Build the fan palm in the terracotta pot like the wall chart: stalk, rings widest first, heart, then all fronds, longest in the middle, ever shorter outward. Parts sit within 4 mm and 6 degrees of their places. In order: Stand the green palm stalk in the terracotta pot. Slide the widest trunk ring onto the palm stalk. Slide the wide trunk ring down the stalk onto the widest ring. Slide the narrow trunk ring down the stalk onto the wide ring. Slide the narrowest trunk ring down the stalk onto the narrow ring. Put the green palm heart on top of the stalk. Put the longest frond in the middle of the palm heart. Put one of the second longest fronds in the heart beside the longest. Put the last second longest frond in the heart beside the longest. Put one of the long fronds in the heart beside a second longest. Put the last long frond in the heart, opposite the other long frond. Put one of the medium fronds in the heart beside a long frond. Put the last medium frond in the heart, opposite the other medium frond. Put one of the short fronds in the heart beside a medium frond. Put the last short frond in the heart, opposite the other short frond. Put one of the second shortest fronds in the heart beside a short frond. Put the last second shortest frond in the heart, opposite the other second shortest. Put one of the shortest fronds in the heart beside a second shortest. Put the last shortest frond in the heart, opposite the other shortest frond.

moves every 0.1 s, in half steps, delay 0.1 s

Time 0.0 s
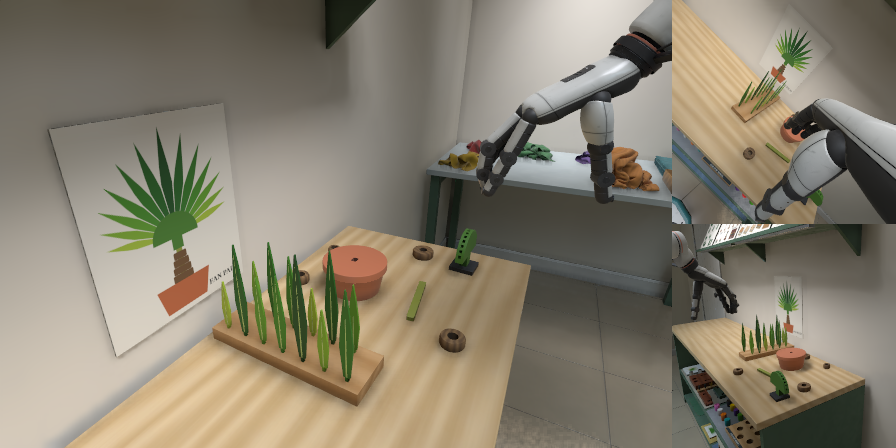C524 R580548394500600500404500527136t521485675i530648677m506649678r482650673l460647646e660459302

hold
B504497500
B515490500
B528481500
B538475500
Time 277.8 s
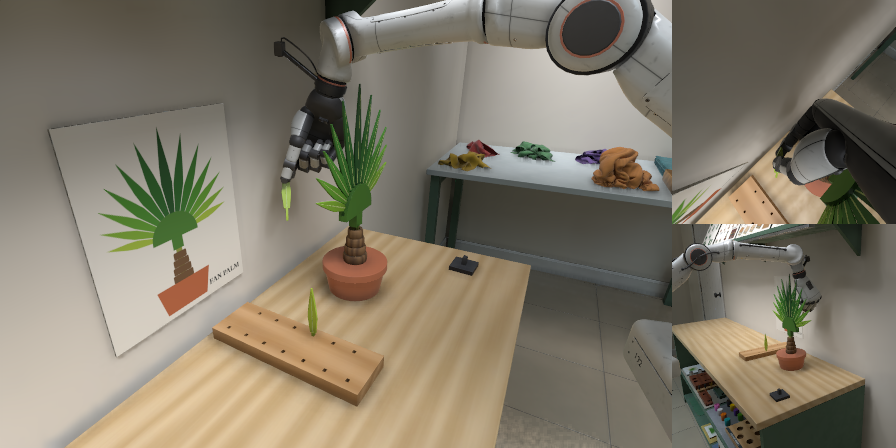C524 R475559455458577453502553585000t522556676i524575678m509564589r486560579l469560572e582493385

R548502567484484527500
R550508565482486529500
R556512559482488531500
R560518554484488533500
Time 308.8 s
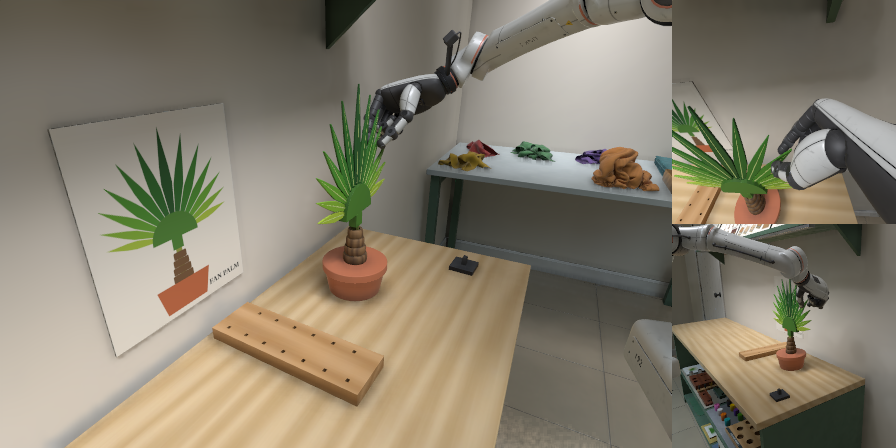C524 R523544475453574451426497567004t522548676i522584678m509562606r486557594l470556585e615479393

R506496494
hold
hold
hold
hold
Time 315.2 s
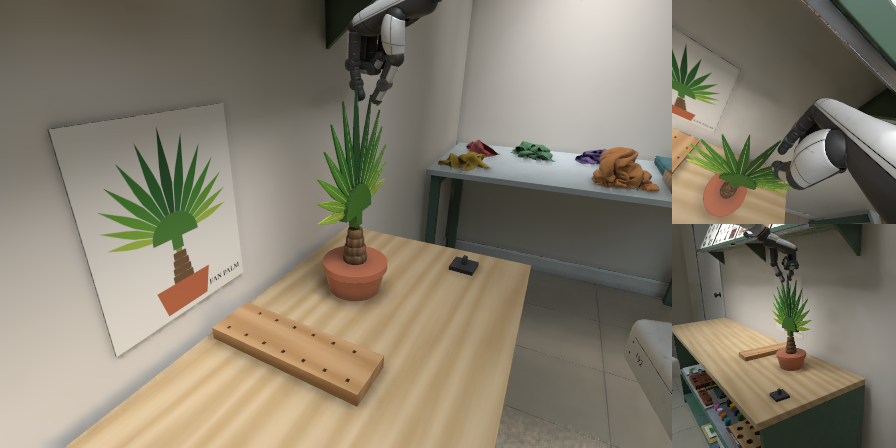C524 R516517448489599506421487560004t522548676i522584678m509562606r486557594l470556585e622459352

R492502504
R483506509
R478510507
R480508499500500502500
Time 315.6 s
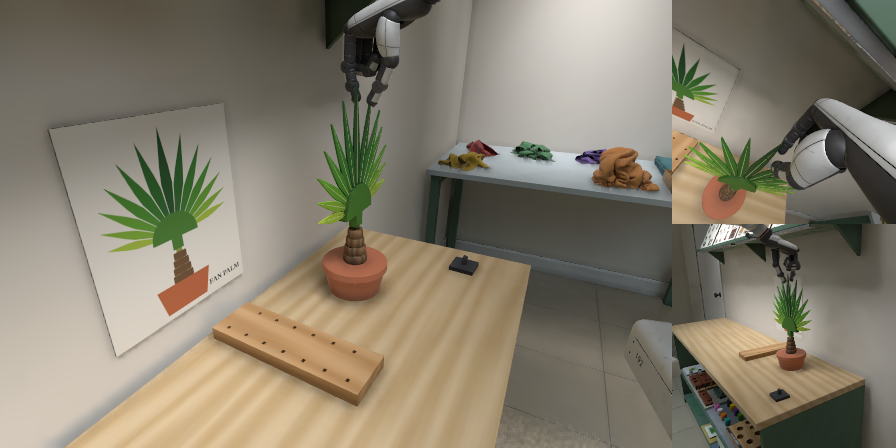C524 R513518449489599506421488560004t522548676i522584678m509562606r486557594l470556585e620460354

R485510489
R489508485
R491504491
R494500498
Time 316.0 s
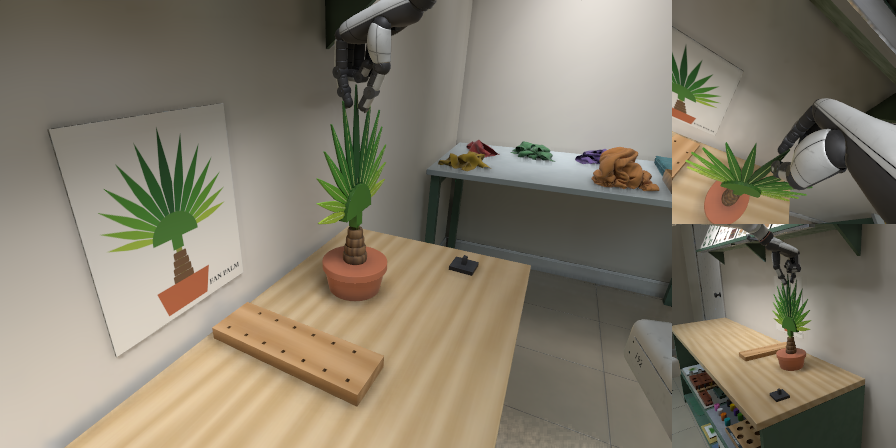C524 R510520447488599506421487560004t522548676i522584678m509562606r486557594l470556585e619460354

R498500502
R498498502
R498498502
R496498502
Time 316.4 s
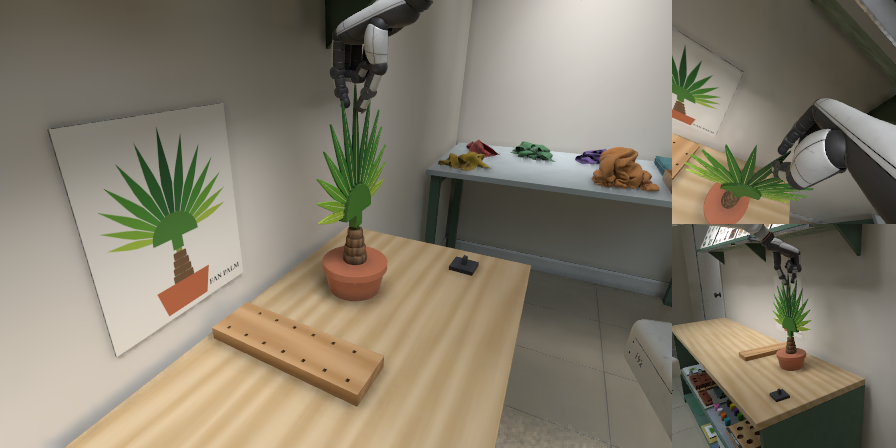C524 R508520448488599506421487560004t522548676i522584678m509562606r486557594l470556585e618461355

R496498502
R496498502
R496498502
R498500502
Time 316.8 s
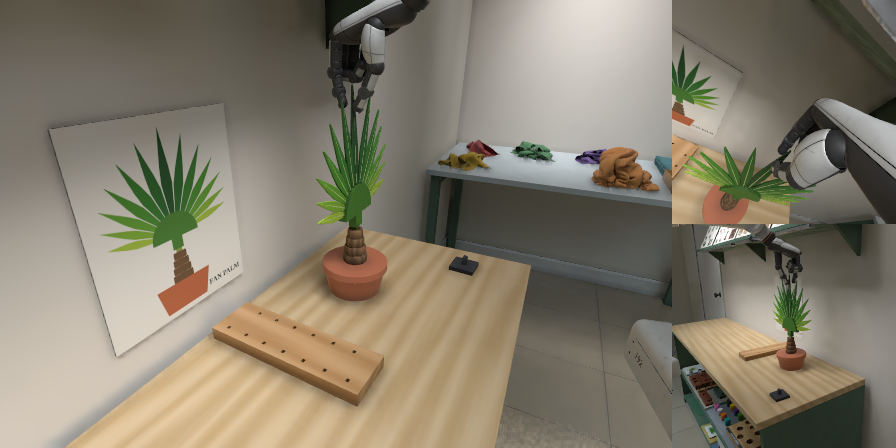C524 R507520449488599506421487560004t522548676i522584678m509562606r486557594l470556585e617461356

hold
R502498500
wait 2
R506498496
R510498493
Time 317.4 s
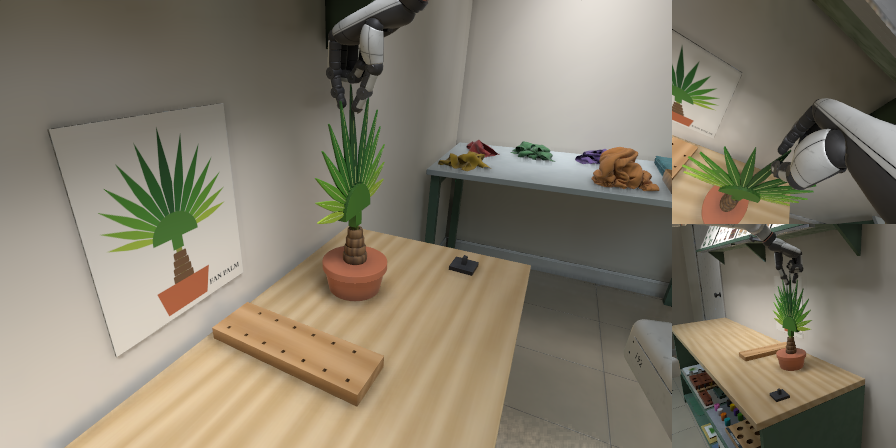C524 R507520449488599506421487560004t522548676i522584678m509562606r486557594l470556585e616461356

R512496493
R510498493
R510498493
R510498495
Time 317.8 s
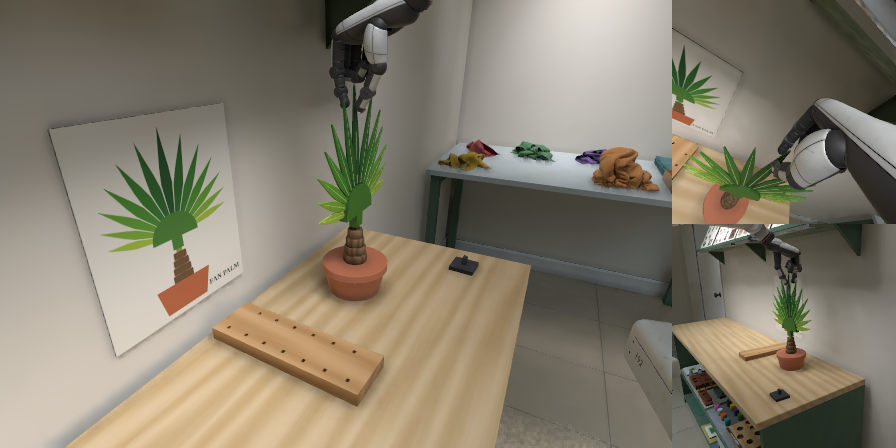C524 R508520448488599507421487560004t522548676i522584678m509562606r486557594l470556585e618461355

R508498496
hold
hold
hold
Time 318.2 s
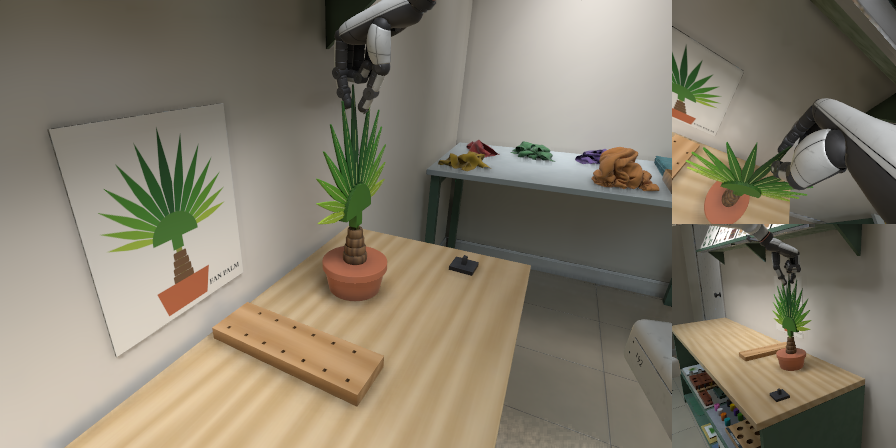C524 R510520447488599506421487560004t522548676i522584678m509562606r486557594l470556585e619460354

hold
R502498494
R501498490
hold
R504498498
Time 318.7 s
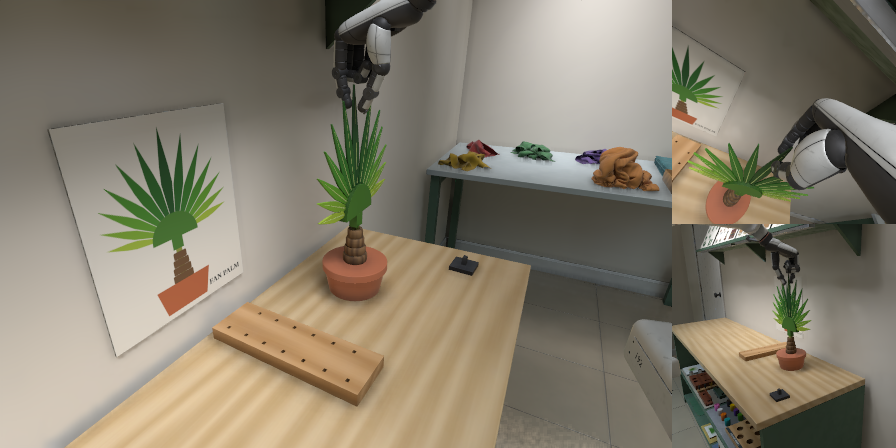C524 R510520446488599506421487560004t522548676i522584678m509562606r486557594l470556585e619460354

R506498500
R508498500
R508498500
R506500500
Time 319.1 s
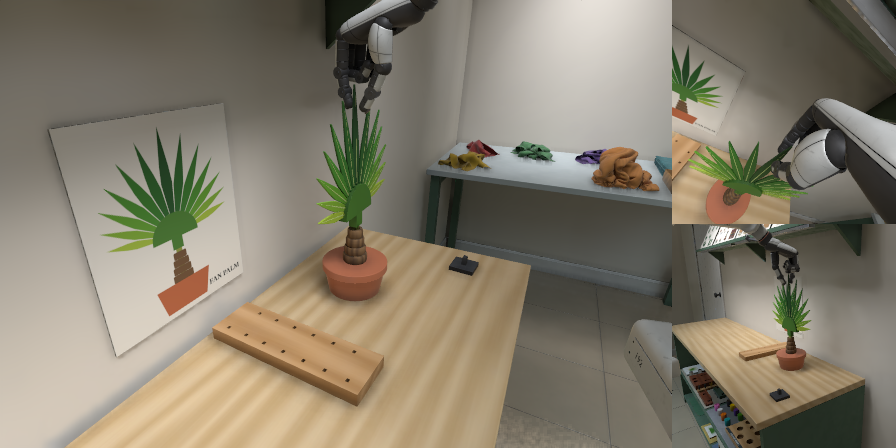C524 R510520446488599506421487560004t522548676i522584678m509562606r486557594l470556585e620460353

R506500500
R506498500
hold
hold
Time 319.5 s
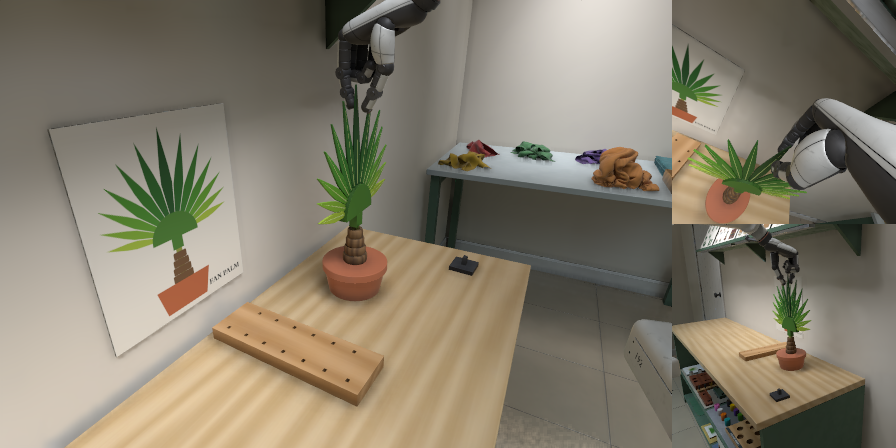C524 R511520447488599506421487560004t522548676i522584678m509562606r486557594l470556585e620460353

R498498500
R496498500
R498500500
hold
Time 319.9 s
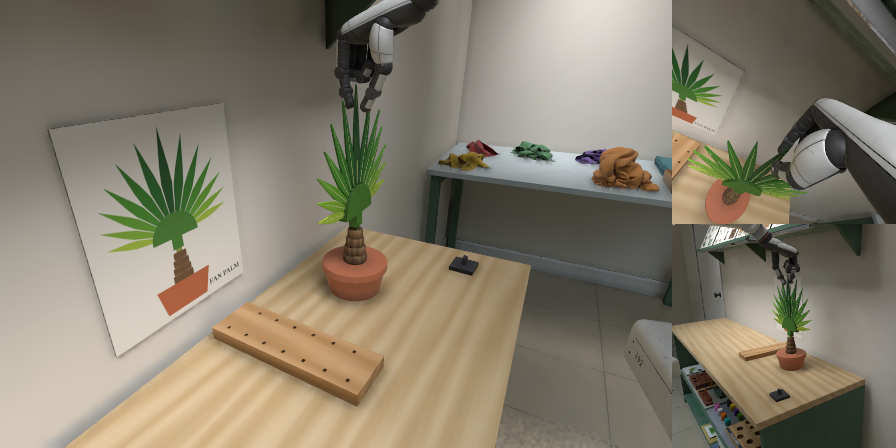C524 R511520447488599506421487560004t522548676i522584678m509562606r486557594l470556585e620460353

hold
hold
R502492506
R505484512
R511478517
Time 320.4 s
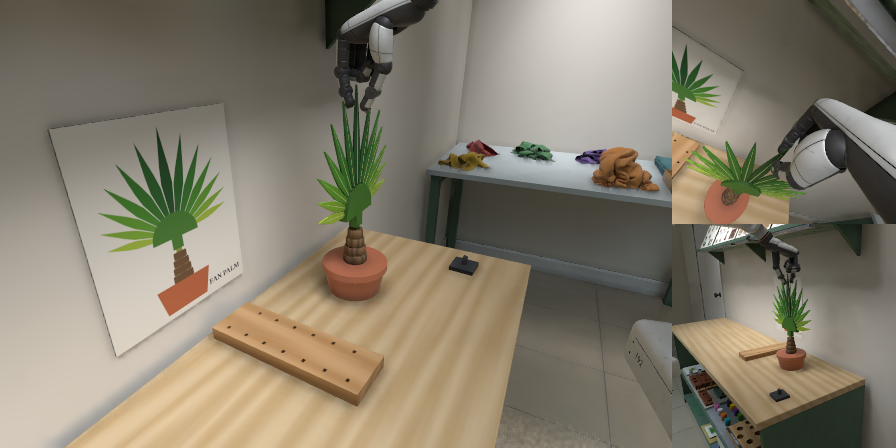C524 R511520448488599506421487560004t522548676i522584678m509562606r486557594l470556585e619460354

R517476517
R523478513
R528482504
R535486490
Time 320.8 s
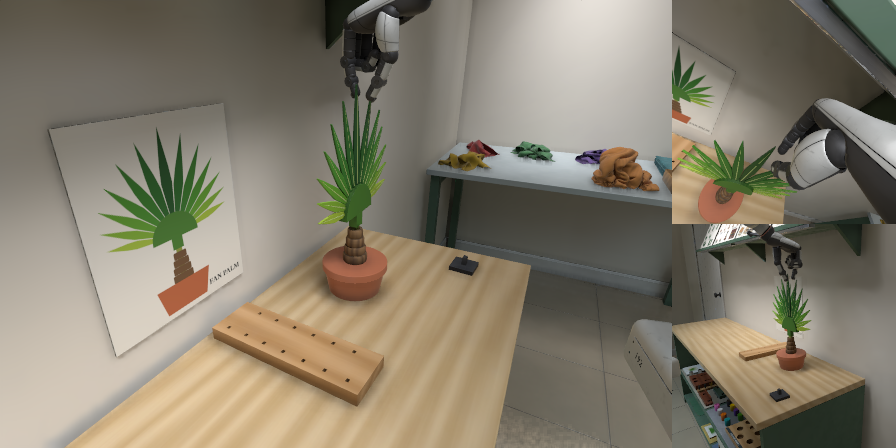C524 R514516451488599506421487560004t522548676i522584678m509562606r486557594l470556585e619460355

R543488477t499497500i499504500
R550484465t500491500i499509500
R555480454t500486500i499514500
R559474448t500483500i499517500
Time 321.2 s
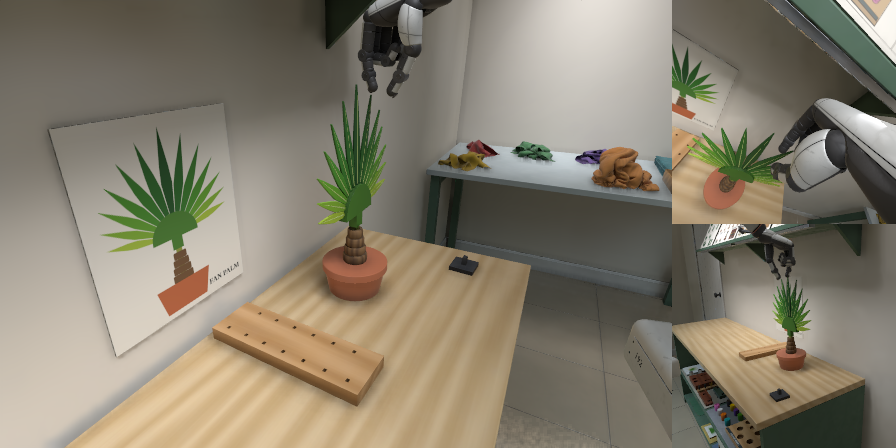C524 R524512446488599507421486560012t521542677i522590678m509562606r486557594l470556585e626458349

R563472446t500486500i500514500
R561468448
R555468450
R547472457
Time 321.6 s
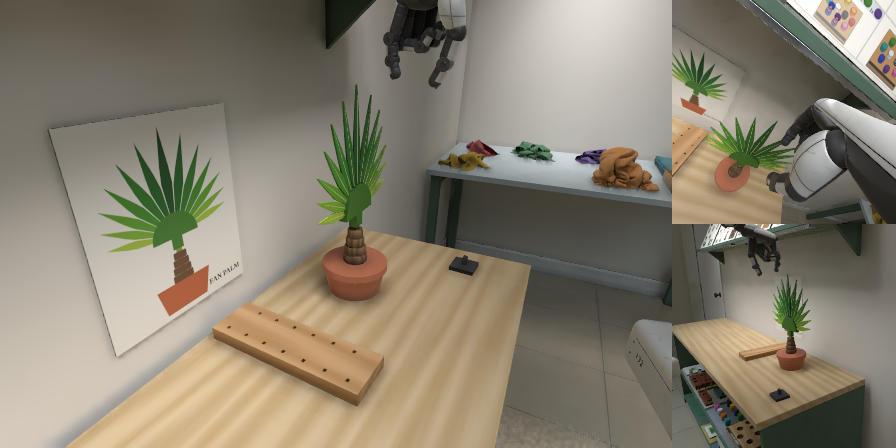C524 R537506435487599507422485560036t521527676i522606678m509562606r486557594l470556585e636457336

R538478468
R527484478
R515490487
hold
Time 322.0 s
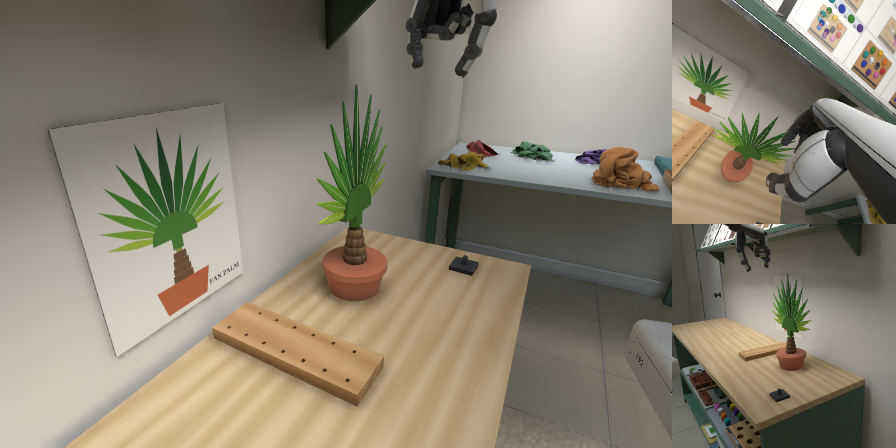C524 R544502429487599507421486560037t521526677i522607678m509562606r486557594l470556585e642458328

R502498498
hold
hold
hold
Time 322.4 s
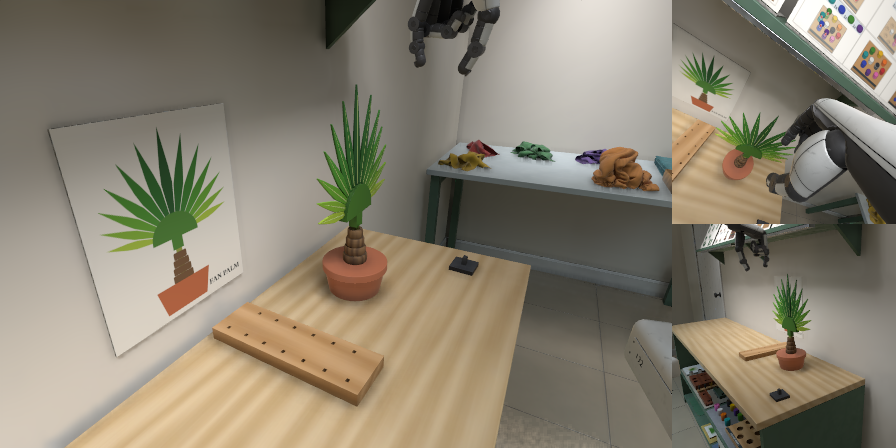C524 R545502428488599507421487560037t521526676i522607678m509562606r486557594l470556585e643458327

hold
hold
hold
hold
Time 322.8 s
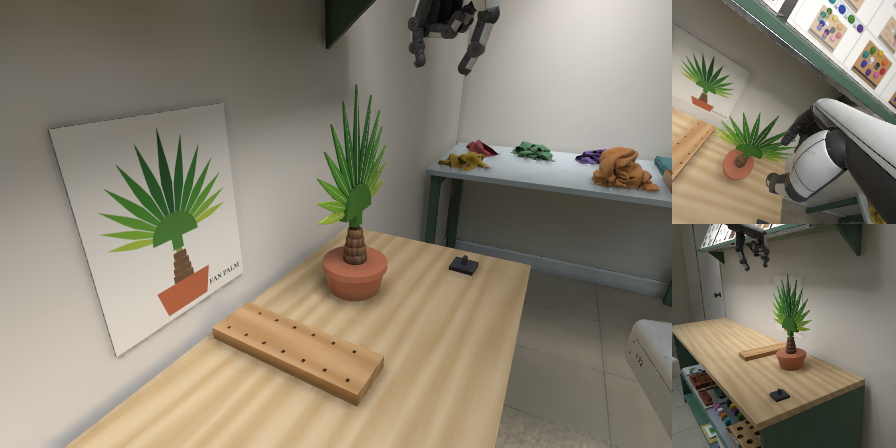C524 R545502428488599506421487560037t521526676i522607678m509562606r486557594l470556585e643458327

hold
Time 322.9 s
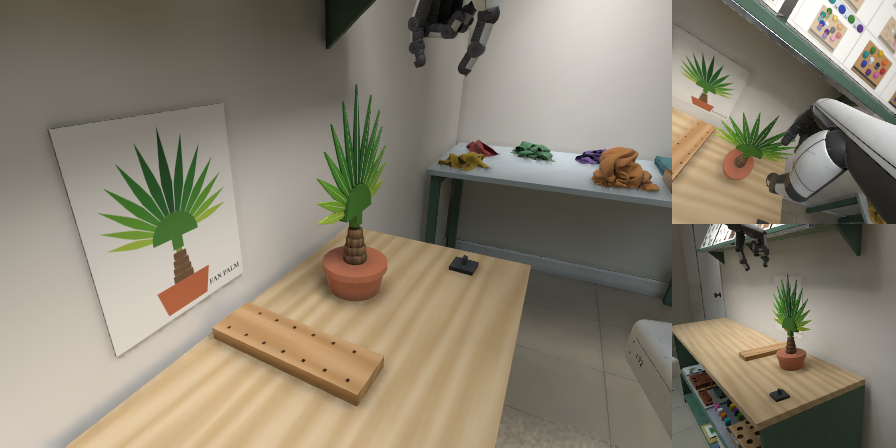C524 R545502428488599506421487560037t521526676i522607678m509562606r486557594l470556585e643458327

hold
hold
hold
hold
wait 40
done
